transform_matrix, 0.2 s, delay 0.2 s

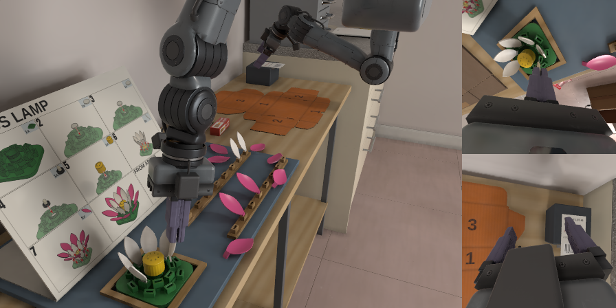R 494 -309 133, 60 -11 -79, 27 -90 33, 94. L 170 711 101, 2 24 -97, -64 -74 -19, 2. Base. Camera -158 1121 512, 43 -78 -46, -88 -48 0
right matrix: 0.750 0.270 0.604 0.494 0.415 -0.903 -0.112 -0.309 0.515 0.334 -0.789 0.133; gripper: 0.094
left matrix: 0.766 -0.643 0.020 0.170 -0.628 -0.741 0.237 0.711 -0.137 -0.194 -0.971 0.101; gripper: 0.002
base: 0.000 0.000 0.000

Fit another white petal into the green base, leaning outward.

left matrix: 0.760 -0.649 0.022 0.170 -0.635 -0.735 0.236 0.711 -0.137 -0.194 -0.971 0.095; gripper: 0.000
